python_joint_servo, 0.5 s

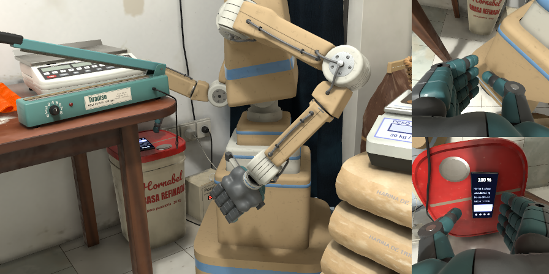R joints 27 1 99 0 -109 -29, 540 -194 516, 12 -2 -99, 79 60 9, 92, tips 0 -60 181, 43 57 184, 14 57 184, -14 57 184, -43 57 184. L joints -57 37 111 106 -38 -11, 80 308 443, 44 -54 -72, -66 -73 14, 7, tips 0 18 180, 43 -15 183, 14 -15 183, -14 -15 183, -43 -15 183. Torso joints 255. Camera -139 1586 1120, 21 -92 -33, -98 -20 -5
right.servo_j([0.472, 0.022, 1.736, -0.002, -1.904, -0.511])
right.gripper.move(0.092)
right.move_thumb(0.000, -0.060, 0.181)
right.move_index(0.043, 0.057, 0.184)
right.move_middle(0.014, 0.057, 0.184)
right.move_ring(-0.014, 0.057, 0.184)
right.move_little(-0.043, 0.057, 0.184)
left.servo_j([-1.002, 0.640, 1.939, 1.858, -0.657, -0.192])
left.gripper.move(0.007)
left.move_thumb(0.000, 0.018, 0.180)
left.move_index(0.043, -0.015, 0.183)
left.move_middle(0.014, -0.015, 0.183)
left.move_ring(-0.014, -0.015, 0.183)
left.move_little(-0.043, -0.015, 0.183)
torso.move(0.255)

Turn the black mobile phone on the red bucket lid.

right.servo_j([0.555, 0.032, 1.528, 0.036, -1.889, -0.474])
right.gripper.move(0.088)
right.move_thumb(0.000, -0.059, 0.181)
right.move_index(0.043, 0.055, 0.184)
right.move_middle(0.014, 0.055, 0.184)
right.move_ring(-0.014, 0.055, 0.184)
right.move_little(-0.043, 0.055, 0.184)
left.servo_j([-1.002, 0.639, 1.938, 1.860, -0.658, -0.195])
left.gripper.move(0.008)
left.move_index(0.043, -0.015, 0.184)
left.move_middle(0.014, -0.015, 0.184)
left.move_ring(-0.014, -0.015, 0.184)
left.move_little(-0.043, -0.015, 0.184)
